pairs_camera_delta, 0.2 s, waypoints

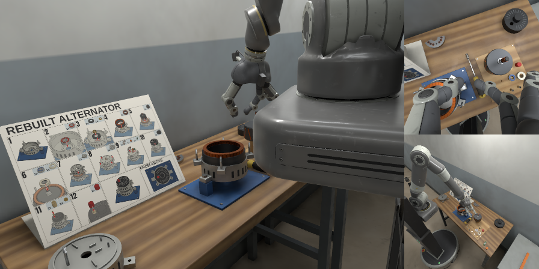R 128 -78 960, -9 77 63, 92 -17 35, 21, tips 0 -29 175, 30 119 162, 0 16 175, -30 123 159. Base. Camera 433, -7 -95 -31

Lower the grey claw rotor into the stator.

position x=+10 y=-7 z=+12 rotation rx=+2.0 ry=-8.8 rz=-1.2 grip=+9 thumb thumb_x=+0 thumb_y=+1 thumb_z=+1 index index_x=+0 index_y=+5 index_z=-4 middle middle_x=+0 middle_y=+10 middle_z=+3 ring ring_x=+0 ring_y=+2 ring_z=-2
